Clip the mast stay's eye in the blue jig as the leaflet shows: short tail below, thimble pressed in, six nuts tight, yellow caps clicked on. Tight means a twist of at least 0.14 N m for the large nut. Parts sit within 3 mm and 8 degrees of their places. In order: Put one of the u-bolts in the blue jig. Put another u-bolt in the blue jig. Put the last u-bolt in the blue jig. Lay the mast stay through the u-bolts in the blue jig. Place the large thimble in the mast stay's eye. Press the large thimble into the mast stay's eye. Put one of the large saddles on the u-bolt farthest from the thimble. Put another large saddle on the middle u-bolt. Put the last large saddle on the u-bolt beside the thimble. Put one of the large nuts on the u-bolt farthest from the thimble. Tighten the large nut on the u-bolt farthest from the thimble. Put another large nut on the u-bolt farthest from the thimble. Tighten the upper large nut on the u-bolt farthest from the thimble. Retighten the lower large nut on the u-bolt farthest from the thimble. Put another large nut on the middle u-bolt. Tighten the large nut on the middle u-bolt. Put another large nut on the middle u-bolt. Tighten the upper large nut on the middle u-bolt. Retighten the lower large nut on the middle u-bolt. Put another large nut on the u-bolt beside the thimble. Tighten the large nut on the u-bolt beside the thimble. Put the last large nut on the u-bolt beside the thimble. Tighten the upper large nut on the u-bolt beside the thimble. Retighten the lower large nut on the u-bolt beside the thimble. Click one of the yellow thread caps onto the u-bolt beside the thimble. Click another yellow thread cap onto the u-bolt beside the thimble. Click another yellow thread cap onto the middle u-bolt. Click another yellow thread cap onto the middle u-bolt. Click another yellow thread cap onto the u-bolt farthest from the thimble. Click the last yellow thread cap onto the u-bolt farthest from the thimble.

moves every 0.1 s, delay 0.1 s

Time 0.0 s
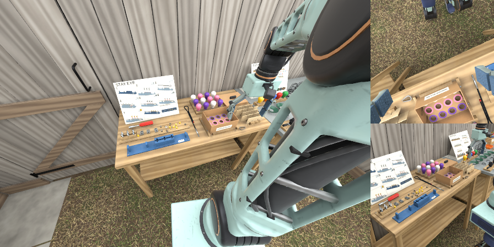C547 R567595351500600499401500489138e534502273

hold
R500497500
R500490500e500491500
R500483500e500482500
R500480500e500478501
R500483500e500481501
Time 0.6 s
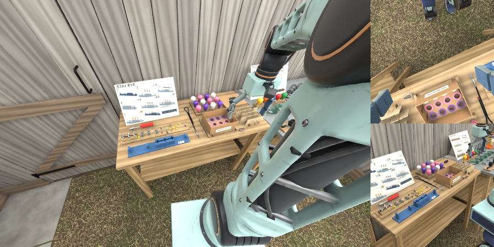C547 R567595351500600499401500489138e534502273

R500490500e500488501
R500497500
hold
hold
hold
B500501501
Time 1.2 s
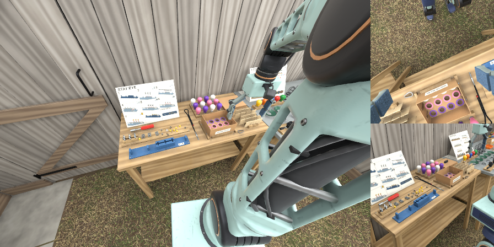C547 R567595351500600499401500489138e534502273

B499505509
B497513524
B494521538
B492526547
B492526549
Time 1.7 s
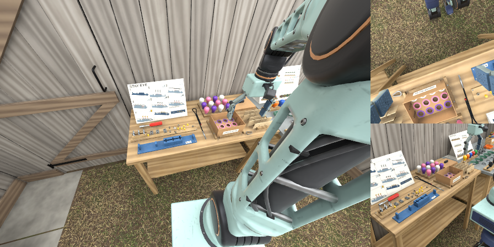C547 R567595351500600499401500489138e534502273

B494524544
B496517531
B498508515
hold
hold
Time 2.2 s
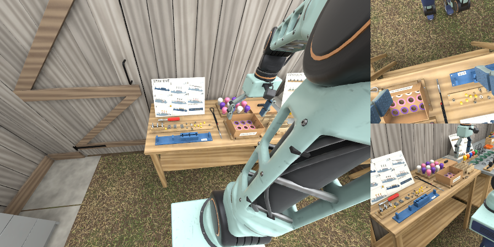C546 R567595351500600499401500489138e534502273

hold
hold
hold
hold
R491504504500500500460
R481509509500500500460
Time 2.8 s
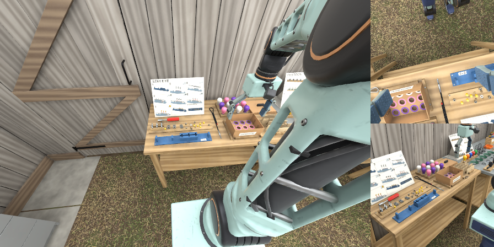C547 R567595351500600499401500489138e534502273

R470515516500500500460
R461519520500500500460
R458520521500500500460
R457520521501500500460
R457520522501500501460
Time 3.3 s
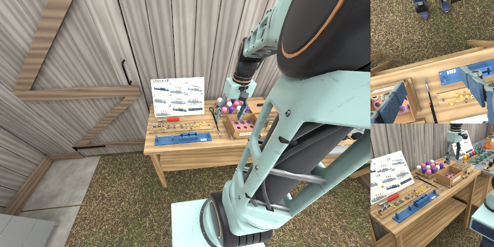C547 R550603359500600498401500489089e532503280

R457520521501500501460
R456521522501500501460
R456521521
R458520521
R457521521
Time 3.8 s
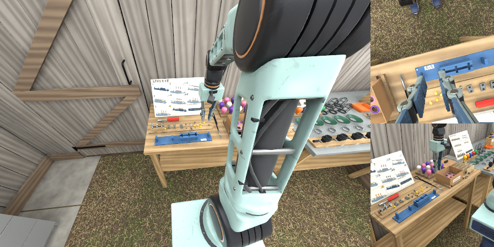C547 R526615371500600499401500489020e526506293

R458520522
R458520521
R457521521
R457521521
R457520521
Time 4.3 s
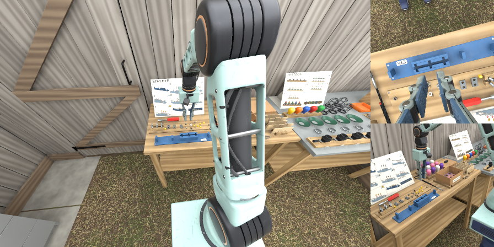C547 R501628384500600499401500489020e513516310

R457520521
R457521522
R457521522
R458521521
R458520521
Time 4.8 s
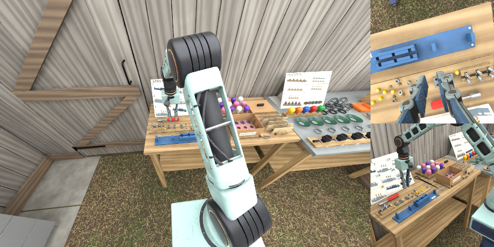C547 R480638395500600499401500489020e504527321

R457521522
R458521521
R465521517
R476518512
R488510507
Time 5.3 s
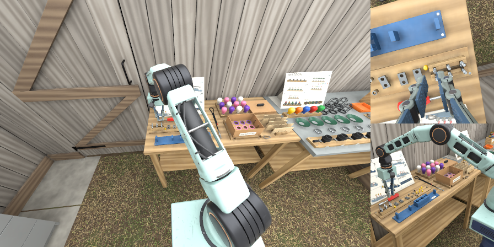C547 R457650406501600499401501489020e491550333

R496503503
hold
hold
hold
hold
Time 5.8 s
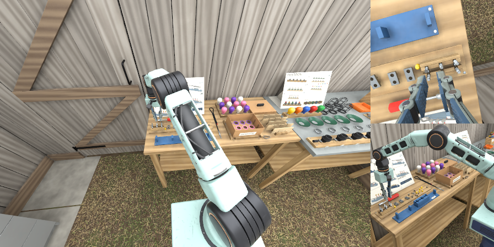C547 R454652407500600500401500489020e490551333

hold
R501500501
hold
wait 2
R501506501
R503513502500501500500
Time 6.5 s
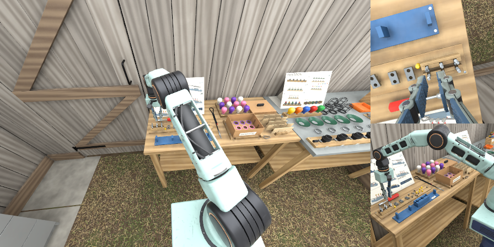C547 R455652408500600500401500489020e490551334

R506521504
R507526505500501500500
R505525504
R502519502
R501513500
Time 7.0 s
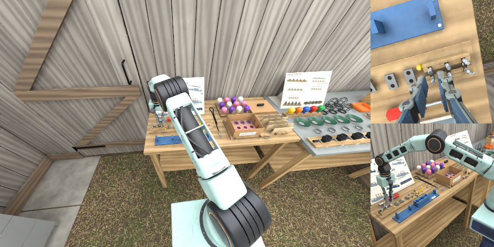C547 R457663409500600500400500491020e490557337

R500509500
R500504500
hold
R500500499500500500480
R500500500
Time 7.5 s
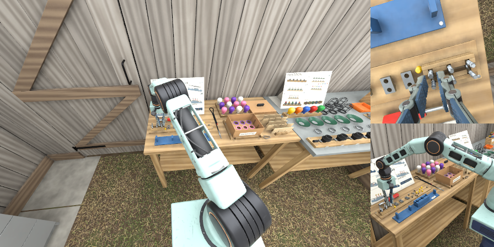C547 R457667410500600500400500491020e490559338

hold
hold
hold
hold
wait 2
R500490500
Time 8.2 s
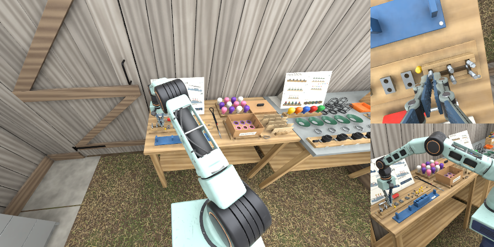C547 R457667410500600500400500491006e490559338

R501479499
R504469498
R509467496
R523475493
R536488488
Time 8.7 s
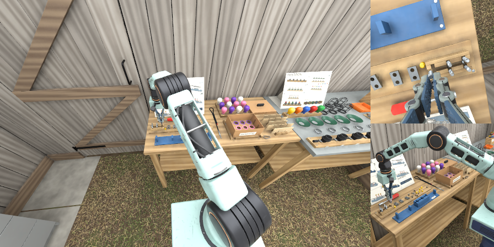C547 R459656409500600500400500491006e492551335

R546497485e518471488
R551501483
R552502482
R552503482500499499500
R552503482
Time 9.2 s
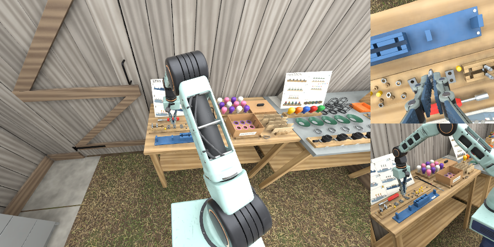C547 R486653400499600501400499491006e506533328

R552503483
R552502483
R552503483
R543506485
R530508489
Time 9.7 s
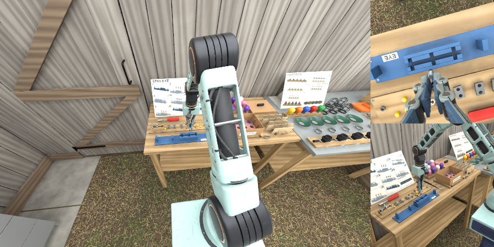C546 R514655390499600501401499490006e518526324

R517506494
hold
hold
hold
R499503498499500499500
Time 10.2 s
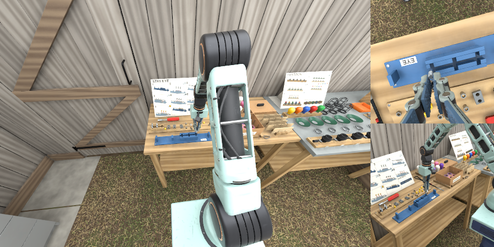C547 R520657388500600500401500490006e520525324

R497506496498501499500
R497510497
R499513500
R500513500
R500509500
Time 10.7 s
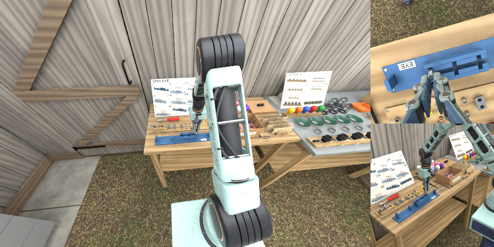C547 R519662387501600498400501491006e519528327

hold
R500502500
hold
hold
R500502500500500500511
hold
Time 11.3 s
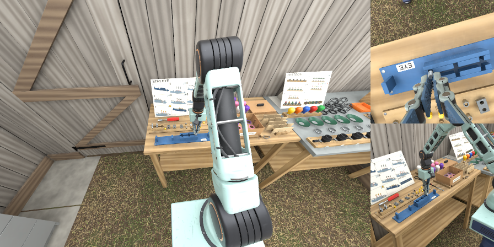C546 R519663387501600499400501491007e519529328

hold
hold
hold
hold
R500490500
R500480500
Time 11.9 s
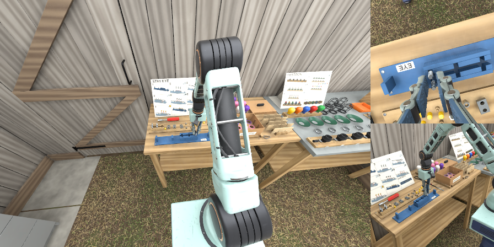C547 R519663386501600498400501491018e519528327

R497471501
R492468502
R480475506
R468487510500500500503
R457499513
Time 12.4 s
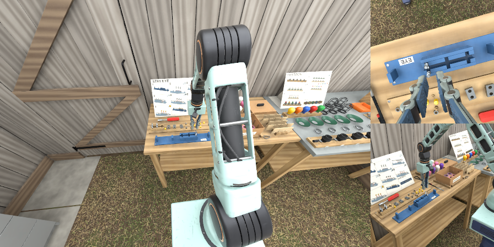C546 R513649389501600499400501491018e516524322

R451504515
R448506515
R448506515
R449506515501500501500
R449506515
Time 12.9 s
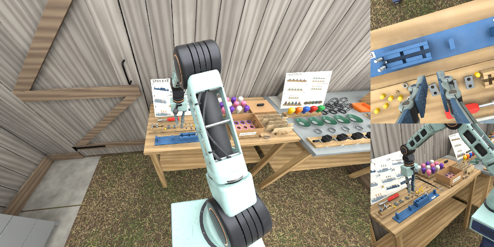C547 R490651396501600499400501491021e506531326

R449506515
R450506516
R450506516501500501500
R450507515
R459509512
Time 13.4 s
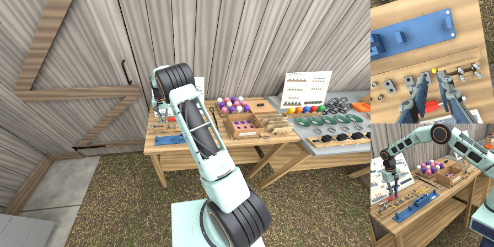C547 R459654405501600499400501491021e490550333

R470511509
R484507505
R495502502
hold
hold
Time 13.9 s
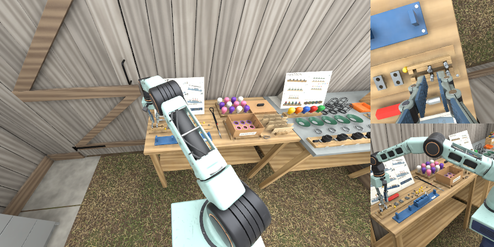C547 R448658409501600500400501491021e486559335

R501508501501500501500
R502516501
R502518500
R501516500
R501512500
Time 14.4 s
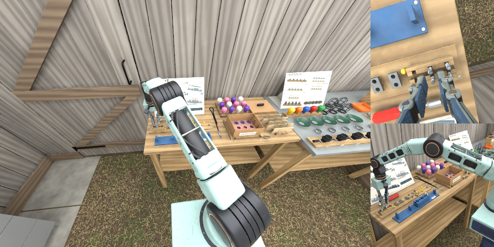C547 R448663409500600500400500491021e486560336

R500508501
R500504500
hold
hold
R500500500500500500479
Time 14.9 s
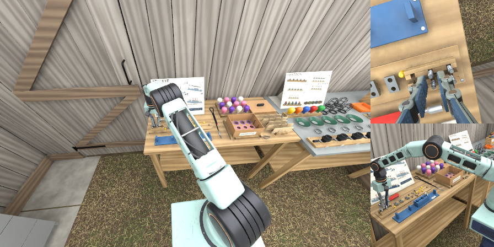C547 R449667409500600501400500491021e486562337

hold
hold
hold
hold
hold
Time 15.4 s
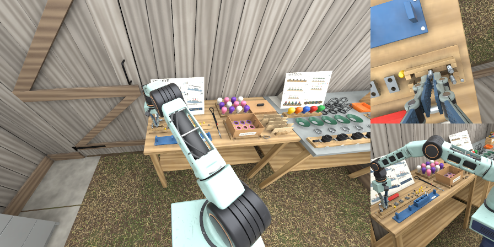C547 R449667409500600501400500491007e486562337

hold
hold
R500490500
R500480500
R503470499
R508467497
